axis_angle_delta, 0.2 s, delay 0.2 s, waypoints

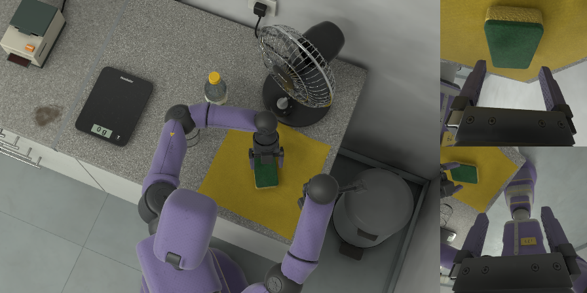R 379 5 1207, 0 0 -100, 0 -100 0, 68. L 356 204 940, -10 -36 -93, 94 -34 2, 68. Camera 104 -212 2708, 8 28 -96, 92 -38 -3

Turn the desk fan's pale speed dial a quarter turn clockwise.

right position: -0.1 -0.1 0.0; rotation: 0.77 -0.64 0.02 0.1
left position: 2.8 -1.1 2.0; rotation: 0.78 -0.60 -0.15 29.6; gripper: 6.4
